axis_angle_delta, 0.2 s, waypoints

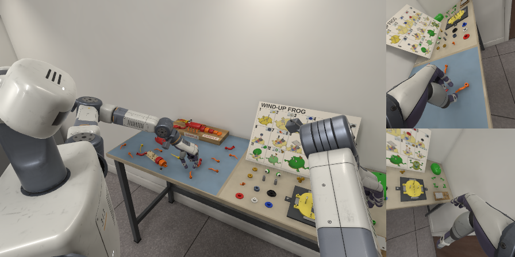R 633 -129 289, 0 0 -100, 100 0 0, 96, tips 15 -12 123, 21 106 124, 4 106 125, -13 107 122, -28 104 102. L 432 414 41, 0 0 -100, -95 32 0, 10, tips 15 -29 124, 15 -64 125, 6 -43 74, -10 -40 66, -21 -39 60. Base. Camera 228 -386 685, 24 85 -48, 96 -29 -3

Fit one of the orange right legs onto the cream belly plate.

right position: 0.0 0.0 0.0
left position: -0.4 -1.0 -2.4; rotation: -0.04 0.01 -1.00 0.5; gripper: 1.1; thumb: 0.0 0.0 0.0; index: 0.0 0.0 0.0; middle: 0.0 0.0 0.0; ring: 0.0 0.0 0.0; little: 0.1 0.0 0.0
base: 0.0 0.0 0.0
